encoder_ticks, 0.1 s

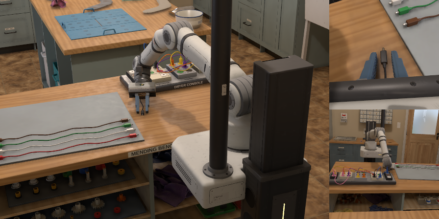R joints -9 71 59 24 100 22, 574 174 15, -78 28 -57, 34 94 -1, 26. Torso joints 544. Base. Camera -1238 728 937, 85 -30 -44, -35 -94 -2
1942,2861,2723,2319,3188,2301,26,544,0,0,2048

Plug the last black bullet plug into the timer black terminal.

1941,2862,2725,2319,3185,2300,26,543,0,0,2048
